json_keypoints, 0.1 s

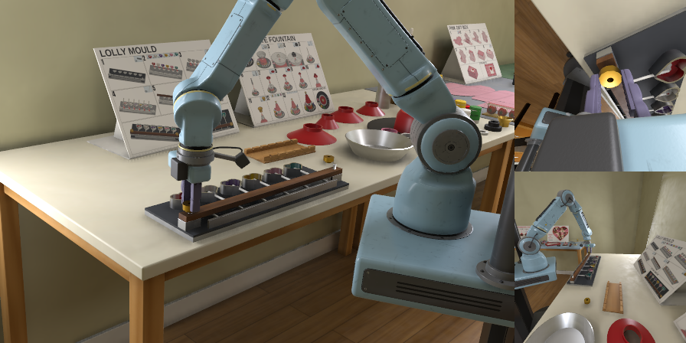R 501 156 847, 0 0 -100, 73 -68 0, 27. Base. Camera 145 1149 1303, 22 -91 -34, -96 -26 7
{"arm": {"points": [501.5, 156.8, 967.4, 483.9, 172.5, 847.4, 518.3, 140.4, 847.4]}, "base": [0.0, 0.0, 0.000]}

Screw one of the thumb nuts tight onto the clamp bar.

{"arm": {"points": [507.9, 160.2, 967.4, 500.5, 178.8, 847.3, 514.6, 140.1, 847.5]}, "base": [0.1, 0.0, 0.000]}
